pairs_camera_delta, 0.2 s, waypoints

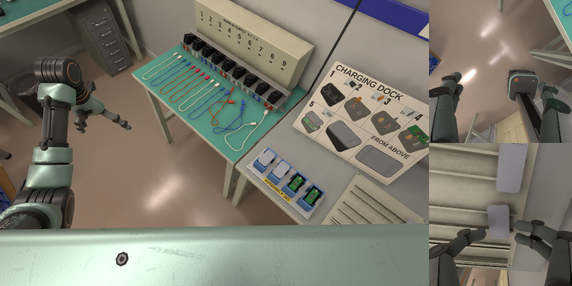R 642 356 716, 1 48 88, 81 51 -29, 43, tips 0 -31 130, 12 29 131, -12 29 131. L -367 -54 706, 0 48 88, 100 -1 1, 126, tips 0 75 145, 12 -74 147, -12 -74 147. Base. Camera 1645, 0 -48 -88

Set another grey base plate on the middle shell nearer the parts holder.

R: position x=+0 y=+3 z=+7 rotation rx=-0.2 ry=+0.0 rz=-0.2 grip=+1 thumb thumb_x=+0 thumb_y=+0 thumb_z=+0 index index_x=+0 index_y=+0 index_z=+0 middle middle_x=+0 middle_y=+0 middle_z=+0 | L: position x=+0 y=-1 z=+1 rotation rx=-0.1 ry=+0.0 rz=+0.0 | base forward=+0 left=+0 turn_left=+0.0
